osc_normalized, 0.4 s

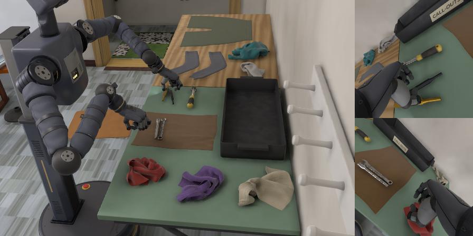R 396 -120 123, 0 0 -100, 98 18 0, 9, tips 17 30 106, 18 64 108, 7 44 74, -10 40 66, -21 39 60. L 449 364 33, -3 -1 -100, -96 -26 3, 14, tips 17 -26 106, 18 -65 108, 6 -44 74, -10 -40 66, -21 -39 60. Base. Camera 801 -1345 1019, -16 82 -55, 99 15 -6

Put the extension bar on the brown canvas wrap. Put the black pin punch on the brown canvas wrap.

[0.000, 0.000, 0.000, 0.000, 0.000, 0.000, 0.81, 0.000, 0.000, 0.000, 0.000, 0.000, 0.000, 0.000, 0.000, 0.000, 0.000, 0.000, 0.000, 0.000, 0.000, 0.000, 0.001, -0.004, -0.011, -0.005, 0.014, 0.000, 0.77, 0.003, -0.013, 0.007, 0.000, -0.001, 0.003, 0.000, 0.001, 0.000, -0.003, 0.000, 0.007, -0.003, 0.000, -0.008, 0.000, 0.000, 0.000]
